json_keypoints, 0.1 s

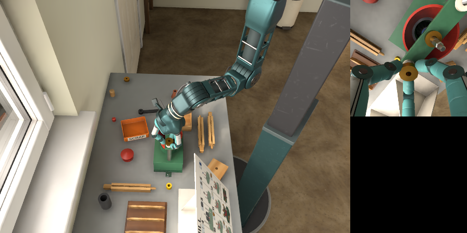R 184 298 198, 2 1 -100, -75 -67 -2, 24, tips 0 -19 152, 18 10 152, -18 11 152. Base. Camera -158 759 1042, 36 -52 -78, -80 -60 3
{"arm": {"points": [182.4, 296.6, 317.8, 200.7, 313.0, 198.3, 167.8, 283.7, 197.4], "thumb": [0.0, -19.4, 152.1], "index": [17.9, 10.3, 152.3], "middle": [-18.2, 10.5, 152.1]}, "base": [0.0, 0.0, 0.000]}

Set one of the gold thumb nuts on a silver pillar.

{"arm": {"points": [182.4, 296.6, 316.7, 195.6, 308.6, 197.1, 172.8, 288.3, 196.4], "thumb": [0.0, -19.4, 153.1], "index": [16.9, 10.3, 152.3], "middle": [-18.2, 10.5, 151.1]}}
